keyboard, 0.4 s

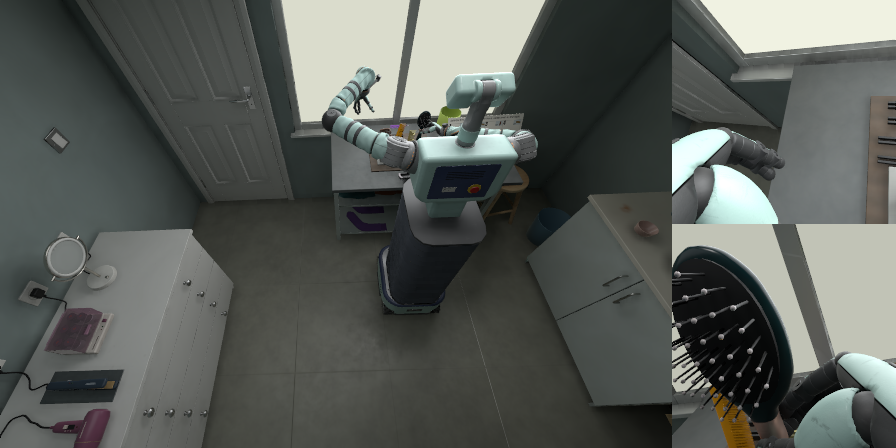R 439 1012 1317, -91 41 6, 6 -1 100, 9, tips 12 28 104, 17 49 106, 4 50 105. L 121 863 1296, 41 89 -18, 69 -43 -58, 81, tips 13 9 104, 17 -88 105, 3 -88 105. Base. Camera 1996, -3 82 57, 100 4 0

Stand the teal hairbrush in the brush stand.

R> f6 s1 e3 l1 x9
